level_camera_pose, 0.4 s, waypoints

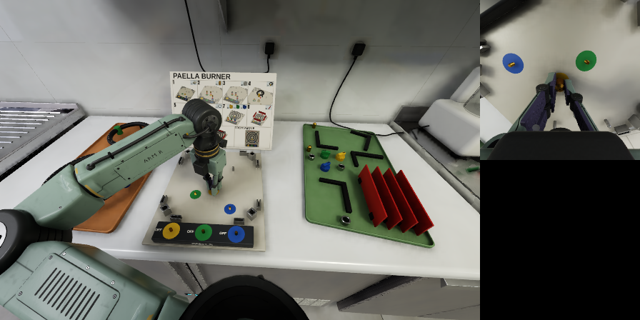R -86 449 358, 0 100 1, -89 0 46, 14. Base. Head 3 43. Camera 488, 0 68 73, 100 0 0
R478612340500600501411500546014 B500500500 E500500

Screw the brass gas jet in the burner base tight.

R479612339500600500412500547024 E501500
